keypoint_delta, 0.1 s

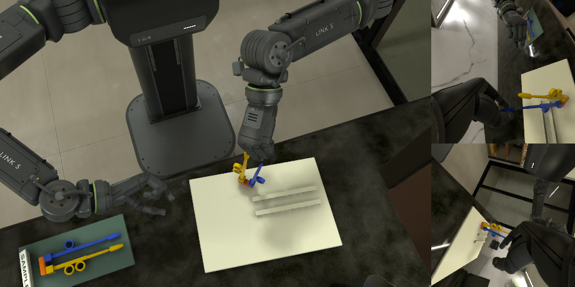R -101 759 200, 80 46 -40, 47 -4 88, 10, tips 13 23 104, 13 56 106, 5 36 62, -8 34 56, -18 33 50. L 94 678 279, 39 88 -25, 55 -1 83, 2, tips 13 -27 105, 14 -46 106, 6 -37 56, -8 -35 50, -18 -34 45. Base. Camera 898, 0 91 40, 100 0 0

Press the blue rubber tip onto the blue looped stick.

R500500500498500496502500504t500501500i500500500m500500500r500500499l500500500 L498508493500499498506499505t501495499i500505498m500500501r500500500l500500500 B500500500
